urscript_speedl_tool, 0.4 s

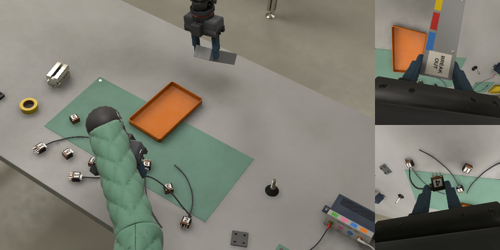R -98 1261 927, 33 94 4, -88 29 37, 30. L 91 1189 1316, 13 97 -18, 81 -21 -55, 56. Camera 1411, 2 76 65, 100 -3 0

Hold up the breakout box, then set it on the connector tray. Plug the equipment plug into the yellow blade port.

speedl(in_tool([-0.051, 0.018, -0.058, 0.27, -0.50, -0.43]), a=5) # right
rq_move(255) # right
speedl(in_tool([-0.107, 0.015, -0.051, -0.03, -0.35, -0.42]), a=5) # left
rq_move(149) # left
